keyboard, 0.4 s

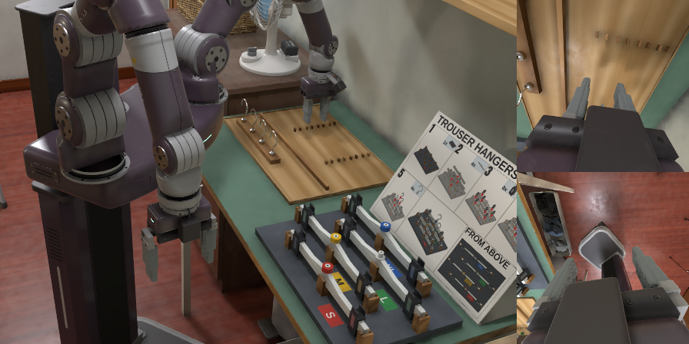R -94 720 840, 0 100 0, -86 0 -52, 94. L 213 844 1654, 0 100 -1, 92 1 40, 42. Base. Camera 931, 3 53 85, 100 -6 0

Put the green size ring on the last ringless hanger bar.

L> f8 w97
